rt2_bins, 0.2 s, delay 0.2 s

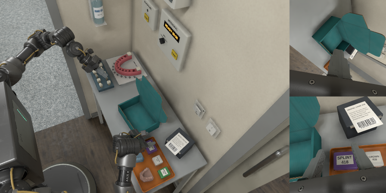R 635 -159 119, 79 7 -61, 11 -99 2, 56. L 552 238 250, 54 -47 -69, 52 -45 72, 0. Base. Camera 354 -543 1122, 31 51 -80, 89 -45 5

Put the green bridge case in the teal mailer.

0 112 98 123 129 140 120 125 128 128 128 128 128 128 255 128 128 128
